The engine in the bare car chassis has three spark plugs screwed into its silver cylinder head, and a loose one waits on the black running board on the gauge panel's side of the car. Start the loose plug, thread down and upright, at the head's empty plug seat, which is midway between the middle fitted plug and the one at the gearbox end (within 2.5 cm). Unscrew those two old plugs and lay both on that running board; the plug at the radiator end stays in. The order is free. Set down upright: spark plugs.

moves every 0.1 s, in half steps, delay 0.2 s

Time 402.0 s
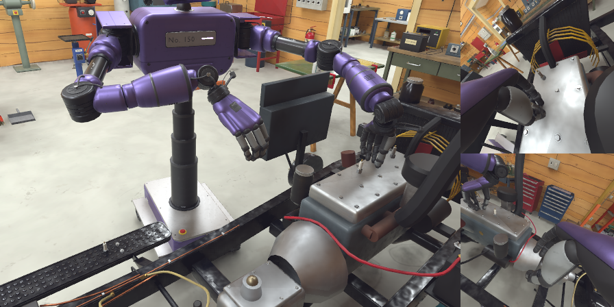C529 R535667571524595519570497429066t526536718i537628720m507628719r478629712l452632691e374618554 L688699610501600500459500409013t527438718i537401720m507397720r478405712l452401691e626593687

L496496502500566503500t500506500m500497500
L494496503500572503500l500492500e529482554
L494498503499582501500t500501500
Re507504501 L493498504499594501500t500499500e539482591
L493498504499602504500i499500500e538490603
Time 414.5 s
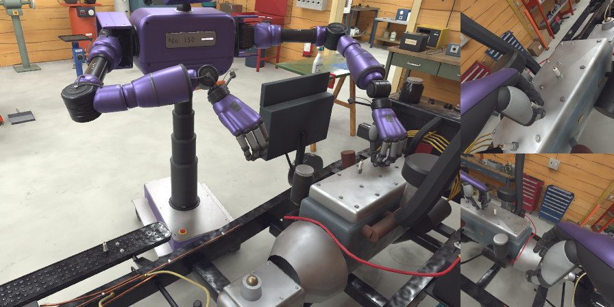C529 R535667571524595519570497429066t526536718i537628720m507628719r478629712l452632691e374618554 L686699611500600500471500596009t527436717i537402719m507398719r478405712l451401691e649582757

L499496501501466499500
L497496500501462499500
L499496499501458499500
L500496500501454499500
L500496500503446500500e496514428
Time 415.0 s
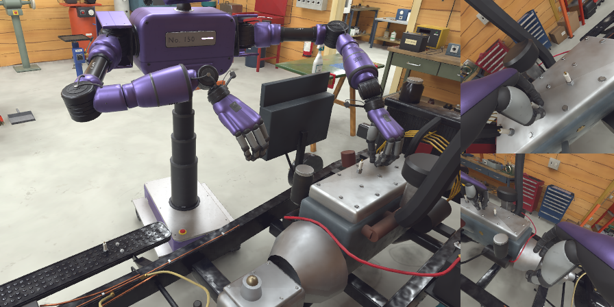C529 R535667571524595519570497429066t526536718i537628720m507628719r478629712l452632691e374617554 L686699611499600499439500579009t526436717i537402719m507398719r478405712l451401691e649580755

L501496499504438498500e495526414
L501496499504428498500
L501496499504418498500e481510368
L503498500506410500500
L504496498507402501500e458516327
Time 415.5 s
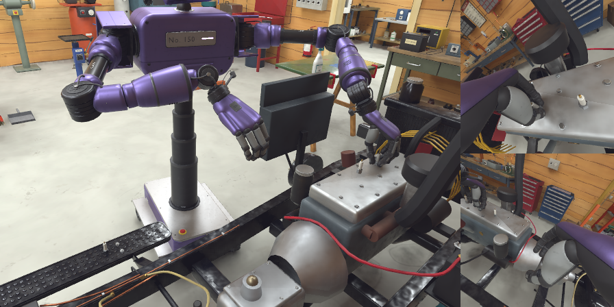C529 R535667571524595519570497429066t526536718i537628720m507628719r478629712l452632691e374617554 L686699610499600497404500526009t526436717i537402719m507398719r478405712l451401691e648583741

L503496500507400501500
L501496501508406500500e437532327
L500498503508414500500e429532336
L500496503507422498500
L499496504504430498500e426552365
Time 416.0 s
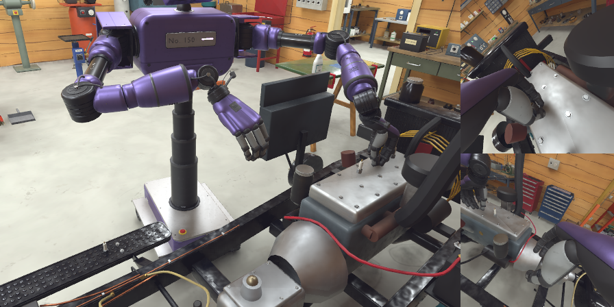C529 R535667571525595519570496428066t526536718i537628720m507628719r478629712l452632691e374617554 L688699610499600498420498440009t526436717i537403719m507398719r478405712l451401691e638587707

L497496506504440498500
L497494509503448500500
L496492507503458500500t504480493i499510496m501508496
L495488509501470499500
L493488510501486496500
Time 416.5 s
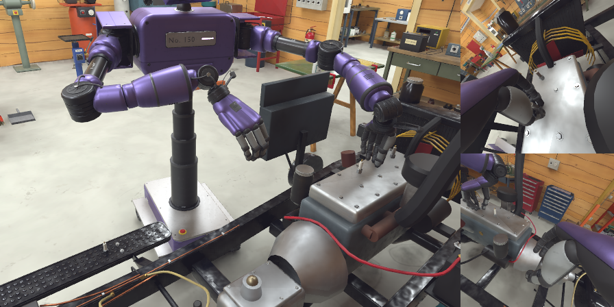C529 R535667571524595519570497428066t526536718i537628720m507628719r478629712l452632691e374617554 L688698610498600500465499406009t526436717i537403719m507398720r478405712l451401691e625596685

hold
L495488509501502499500
hold
hold
L495492509500506500500t501485495i499508497m500506498
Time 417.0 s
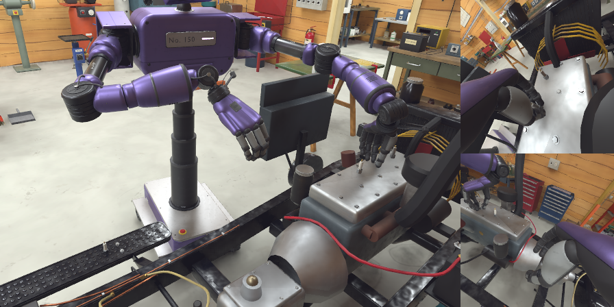C529 R535667571524595519570497428066t526536718i537628720m507628719r478629712l452632691e374617554 L688698610500600501472500404009t527436717i537403719m507399719r478405712l451401691e623597683

L496496507500514500500t500495498i500503499m500502499
L497496506500524500500t500501500i500499500m500499500r500499500l500499500e488504489
L496496504499534501500t500502500i500498500m500497500r500497500l500497500
L496496502499546501500t500502500i500496500m500496500r500496500l500496500
L496498502500556503500t499503500i500496500m500495500r500495500l500495500
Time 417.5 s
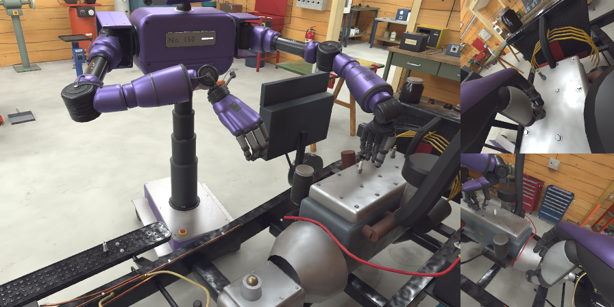C529 R535667571524595519570497429066t526536718i537628720m507628719r478629712l452632691e374617554 L688698610501600500456501410013t528438717i537401719m507397719r478404712l451400691e628593690

L496498502500566503500t499506500i500493500r500489500l500490500e524480542
L496498502500572503500t498506500l500491500
L494498503500582503500t499503500i500496500m500499500
L493498504499594504500e539488591
L493500504497602503500t500499500e539488605
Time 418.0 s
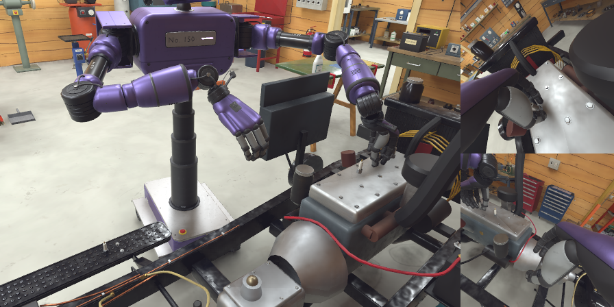C529 R535667571524595520570497429066t526536718i537628720m507628719r478629712l452632691e374617554 L688698610501600501415501448026t526445718i537394719m507393719r478392712l451389691e637585705

L492498506497602503500e532498609
L492498506496596504500e525508602
L493498507496586504500e517512587
L496498507494576503500e511514568
Re507502501 L497494506494566503500e506512546
